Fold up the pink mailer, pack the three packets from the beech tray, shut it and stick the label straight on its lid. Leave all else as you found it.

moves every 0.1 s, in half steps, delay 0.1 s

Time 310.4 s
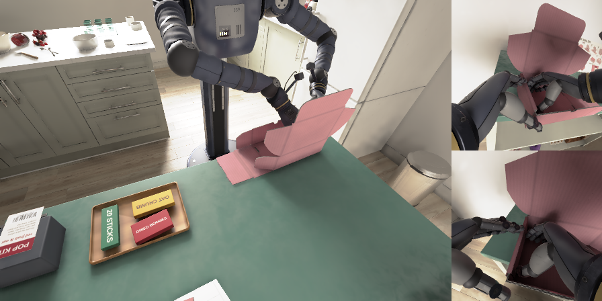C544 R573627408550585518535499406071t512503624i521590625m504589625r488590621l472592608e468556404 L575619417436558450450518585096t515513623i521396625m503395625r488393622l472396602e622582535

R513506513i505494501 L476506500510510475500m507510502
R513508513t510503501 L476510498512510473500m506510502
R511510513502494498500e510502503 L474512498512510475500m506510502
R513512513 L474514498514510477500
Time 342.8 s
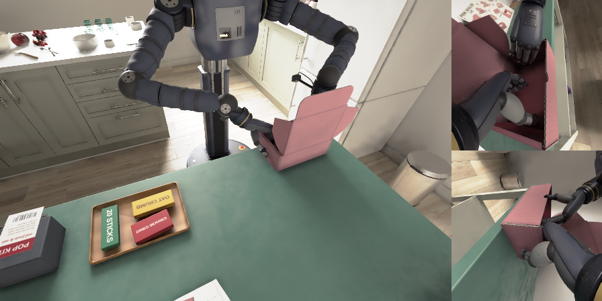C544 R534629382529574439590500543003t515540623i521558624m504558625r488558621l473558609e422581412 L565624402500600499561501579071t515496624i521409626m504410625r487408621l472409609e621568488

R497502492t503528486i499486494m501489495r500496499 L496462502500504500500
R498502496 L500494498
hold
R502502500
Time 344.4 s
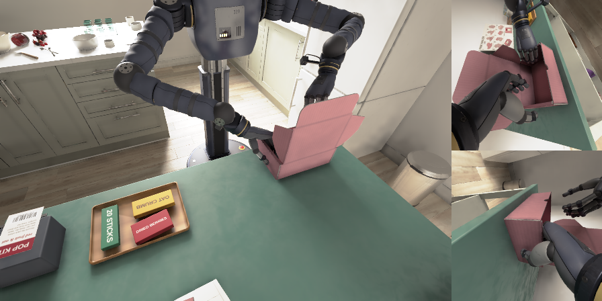C544 R533629373535574443585500552003t516541622i520560624m504558625r488557621l473556609e423573408 L576604403524592470575502566062t515491625i521414625m504413625r487413621l472410609e627559497

L532494504476514478500
L526496500473516482500
L518498495471516484500
L515500493471518486500
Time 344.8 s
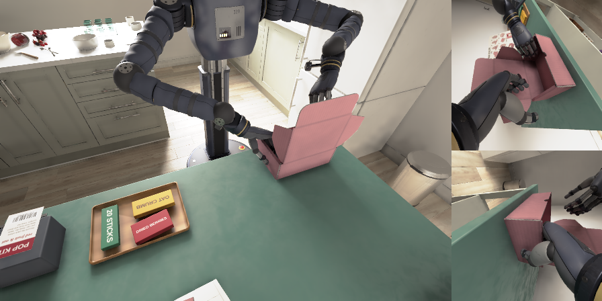C544 R533629373535574443585500552003t516541622i520560624m504558625r488557622l473556609e423573408 L583602403534579449582502557064t515492624i521414625m504413625r487413621l472410609e630558505

L513500493471518488500
L513500493471518490500
L511500491471520490500
L513502491471520488500
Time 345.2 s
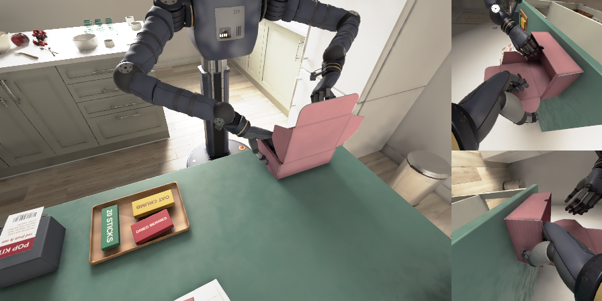C544 R533629373535574443585500552003t516541622i520560624m504558625r488557622l473556609e423573409 L585602400532562428590505544064t515492624i521414625m504413625r487413621l472410609e631560512

Rt499526487m501488494l499500500 L511502491471518488500
L513502491471518490500
L513500489471520490500
Rt497521490i501485494m500490495l501500500 L515500489471520488500
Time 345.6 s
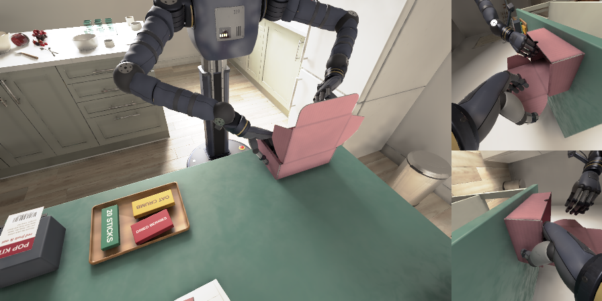C544 R533629373535574443585500552003t516541622i520560624m505558625r488557622l472557609e423573409 L588601398524541412596504529064t515492624i521414625m504413625r487413621l472410609e631561516

Rt496516493i501488495m500491496r500497499 L513500489471518488500
L513502489471518490500
R500500500 L509502493481514492500
Ri499489496
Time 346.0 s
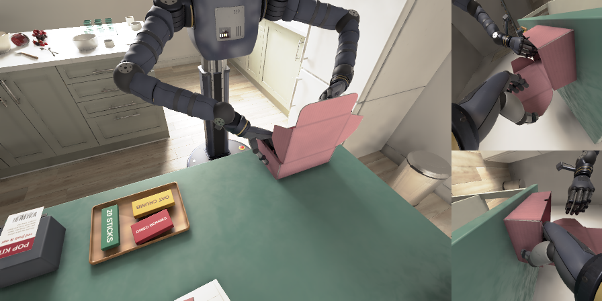C544 R533629373535574443585500552003t515540623i521559624m504558625r488557622l473557609e423573409 L590601395514519403599501514064t515492624i521414625m504413625r487413621l472410609e631560515

L498500500498500500500
hold
L500500500500500500500
hold
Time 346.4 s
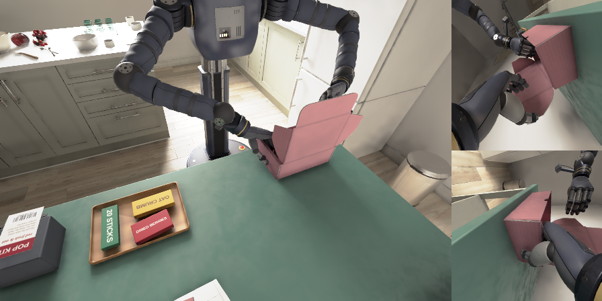C544 R533629373535574443585500552004t515540623i520560624m504558625r488557622l473557609e423573409 L590600395513517402599500513064t515492624i521414625m504413625r487413621l472410609e631560514

hold
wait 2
R498496504
L502498500
hold
